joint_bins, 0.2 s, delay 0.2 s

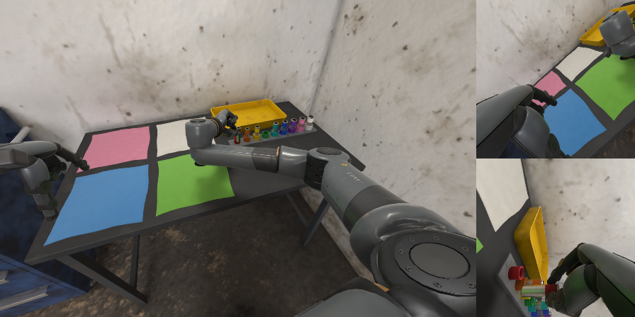R joints 58 39 -64 83 -1 -101 49, 690 -260 906, 4 -80 -60, 94 -18 29, 3, tips 16 31 123, 24 56 125, 6 45 64, -14 43 56. L joints 88 101 -69 125 -89 64 -141, 471 192 1023, 0 0 -100, -99 17 0, 71, tips 17 13 122, 29 -105 124, 6 -44 75, -13 -40 67. Torso joints 550. Base. Camera 127 -32 1311, 68 -28 -68, -38 -92 0

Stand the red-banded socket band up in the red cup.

134 123 123 109 131 140 130 0 128 128 128 128 128 128 128 128 128 128 128 128 128 128 128 128 128 128 128 189 128 128 128 128 128 128 128 128 128 128 128 128 128 128 128 128
